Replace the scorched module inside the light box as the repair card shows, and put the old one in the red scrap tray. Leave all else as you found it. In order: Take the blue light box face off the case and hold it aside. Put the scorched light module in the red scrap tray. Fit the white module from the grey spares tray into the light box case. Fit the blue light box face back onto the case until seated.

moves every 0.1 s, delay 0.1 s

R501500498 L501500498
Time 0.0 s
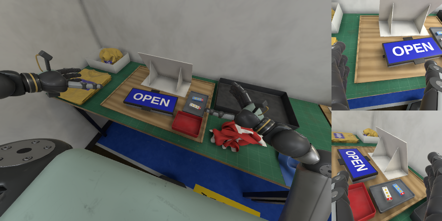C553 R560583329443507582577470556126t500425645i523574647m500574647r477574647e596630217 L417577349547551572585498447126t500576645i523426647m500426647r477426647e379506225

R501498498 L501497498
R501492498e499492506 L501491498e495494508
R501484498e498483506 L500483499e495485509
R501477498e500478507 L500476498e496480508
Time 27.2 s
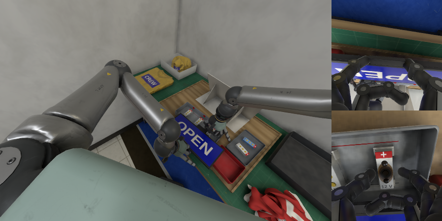C553 R571655330500600501566500425037t500472645i523604628m500526646r477478597e615544281 L524648304542585532437502578056t500537645i523396628m500464648r477522597e457561338

Rm500493501
Rm500491499
Rt500506499m500490499
R501500498t500508498m500492499
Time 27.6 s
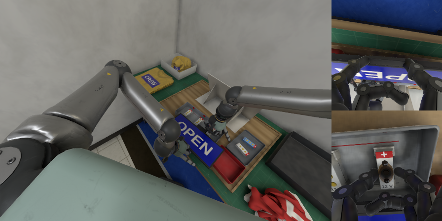C553 R571655330500600501566500425023t500478646i523604628m500519648r477478597e615544281 L524648304542585532437502578056t500537645i523396628m500464648r477522597e457561338

Rt500509497m500489497
Rt500511496
Rt500512496
Rt500513495
hold
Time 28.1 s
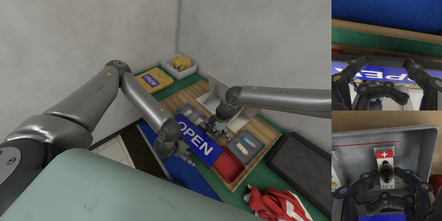C553 R571655330500600501566500425020t500480645i523604628m500518649r477478597e615544281 L524648304542585532437502578056t500537645i523396628m500464648r477522597e457561338

Rt500512495
R501500498
R501497498
R501493498
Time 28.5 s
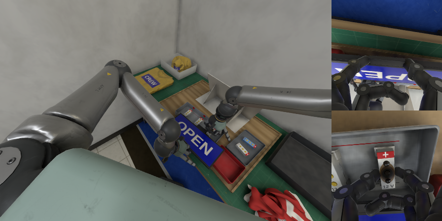C553 R570654330500600501566500425020t500482644i523604628m500519649r477478597e615544281 L524648304542585532437502578056t500537645i523396628m500464648r477522597e457561338

R501491498
R501491498
hold
R500498499
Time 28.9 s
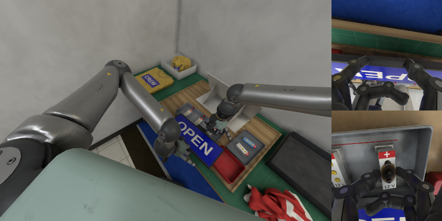C553 R571651330500600501566500425020t500483644i523604628m500520649r477478597e615542281 L524648304542585532437502578056t500537645i523396628m500464648r477522597e457561338

hold
hold
R501493498
R501486497
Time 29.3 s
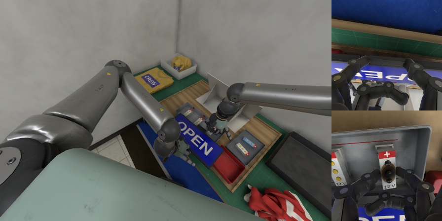C553 R570651330500600501566500425020t500483644i523604628m500520649r477478597e615542281 L524648304542585532437502578056t500537645i523396628m500464648r477522597e457561338

R502480492500505500500
R503477486500510499500
R505485480500514499500
R505495475500516499500
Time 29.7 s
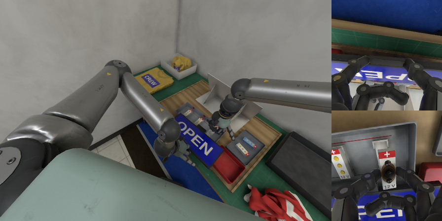C553 R571643327501600501561500420020t500483644i523604628m500520649r477478597e618538278 L524648304542585532437502578056t500537645i523396628m500464648r477522597e457561338

R505501473500517499500e504502496
R506502474500518499500
R506501474500518498500
R505501474499518498500
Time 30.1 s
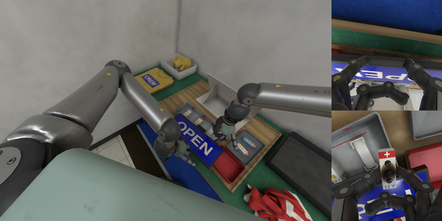C553 R574642316503600501534500406020t500483644i523604628m500520649r477478597e624538271 L524648304542585532437502578056t500537645i523396628m500464648r477522597e457562338

R505501474499518499500
R506501474500518499500
R506500475500517499500
R505500474500517498500
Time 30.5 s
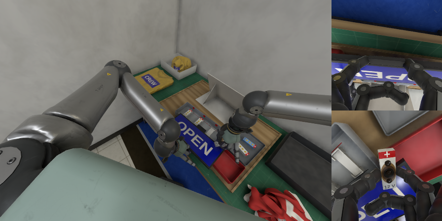C553 R576642306505600499511499401020t500483644i523604628m500520649r477478597e627539267 L524648304542585532437502578056t500537645i523396628m500464648r477522597e457562338

R505501474500518498500
R505501474500518499500
R506501475500518499500e504501494
R506501474499518498500e502500497
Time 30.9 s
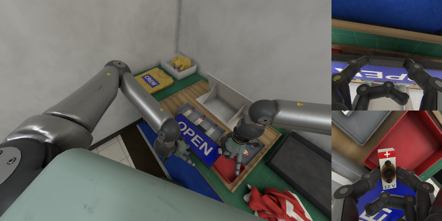C553 R578643296506600498484499401020t500483644i523604628m500520649r477478597e631541262 L524648305542585532437502578056t500537645i523396628m500464648r477522597e457562338

R506500474499518498500e504502495
R505500475500517499500e503502494
R505501476500516499500
R505501478500515499500
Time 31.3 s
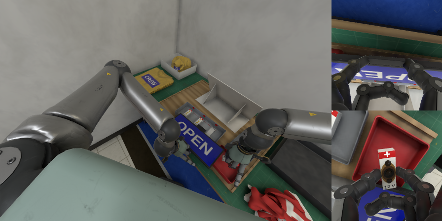C553 R580643285507600496457499409020t500483644i523604628m500520649r477478597e634541257 L524648305542585532437502578056t500537645i523396628m500464648r477522597e457561338

R504501483499511499500
R502500489499507499500
R501500495
hold
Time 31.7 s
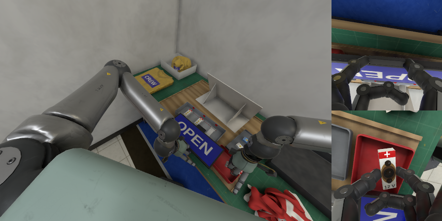C553 R581643278508599494442500419020t500483644i523604628m500520649r477478597e636541254 L524648305542585532437502578056t500537645i523396628m500464648r477522597e456561338

hold
hold
R501504501501500500500
R501508504
R502513508
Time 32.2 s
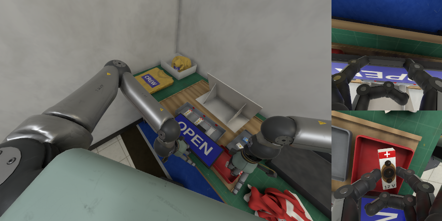C553 R582644279508599494442500419020t500483644i523604628m500520649r477478597e636543254 L524648305542585532437502578056t500537645i523396628m500464648r477522597e457561338

R502518510
R501522506
R501522502
R501517499
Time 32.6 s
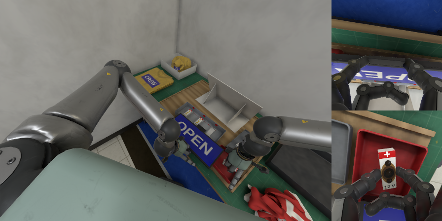C553 R582652282508599494442500419020t500483644i523604628m500520649r477478597e635548257 L524648305542585532437502578056t500537645i523396628m500464648r477522597e457561338

R501511498
R500506499
hold
R501500499
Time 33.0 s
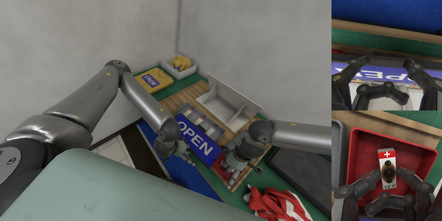C553 R582656283508599494442500419020t500483644i523604628m500520649r477478597e635550258 L524648305542585532437502578056t500537645i523396628m500464648r477522597e457561338

hold
Rt500491500m500504500
Rt500487500m500507500
Rt500488499m500509500
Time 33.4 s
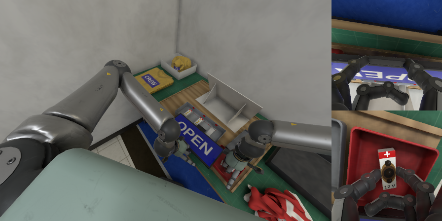C553 R582656283508600494442500419024t500480643i523604628m500522649r477478597e635550258 L524648305542585532437502578056t500537645i523396628m500464648r477522597e457561338

Rt500490500m500505500
Rt500497501m500501499
Rt500501502m500499498
Rm500499498
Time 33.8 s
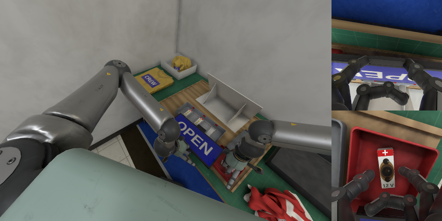C553 R582656283508600494442500419040t500470644i523604628m500527649r477478597e635550258 L524648305542585532437502578056t500537645i523396628m500464648r477522597e457561338

hold
hold
hold
R501495498 L501499497
R501487499
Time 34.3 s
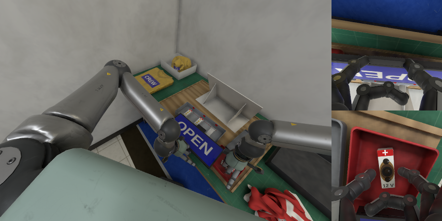C553 R582655283508600494442500419037t500472645i523604628m500526647r477478597e635549258 L524648305542585532437502578056t500537645i523396628m500464648r477522597e457561338

R504477502500502500500e501483499
R509470505501505501500e502478493
R522477513502511502500
R534488522503517502500
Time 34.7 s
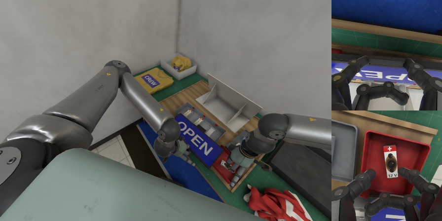C553 R585646285507600495437501422037t500472645i523604628m500526647r477478597e637544254 L524648305542585532437502578056t500537645i523396628m500464648r477522597e457562338

R540497527503520502500
R540502527504520503500
R538504525504519503500
R532503521503516502500
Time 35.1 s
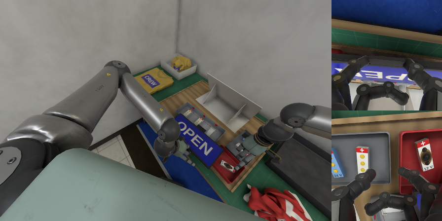C553 R603645298501600499415500447037t500472645i523604628m500526647r477478597e641544241 L524648305542585532437502578056t500537645i523396628m500464648r477522597e456562338

R523502515502512501500
R514502508502507500500
R507501503
R503500499501501500500
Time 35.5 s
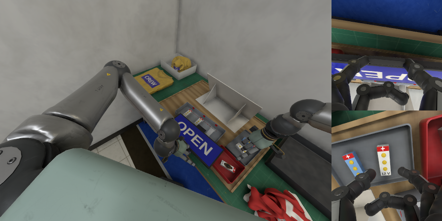C553 R610645303500600501410500457037t500472645i523604628m500526647r477478597e642545240 L523648305542585532437502578056t500537645i523396628m500464648r477522597e456562338

R501500498
hold
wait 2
R500501499
hold
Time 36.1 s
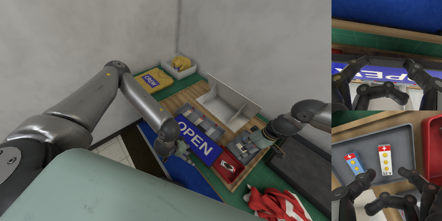C553 R610645304500600502409500458037t500472645i523604628m500526647r477478597e642545240 L524648305542585532437502578056t500537645i523396628m500464648r477522597e456562338

R500501498
hold
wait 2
R501506499
R501513500499499500500
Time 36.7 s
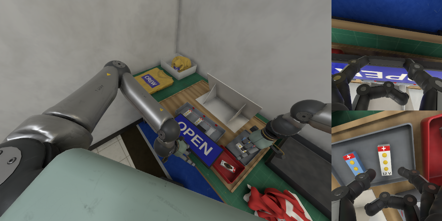C553 R610646304500600502409500458037t500472645i523604628m500526647r477478597e642546240 L524648305542585532437502578056t500537645i523396628m500464648r477522597e456562338

R501520501499498500500e494504519
R501523501
R501520499
R501515498
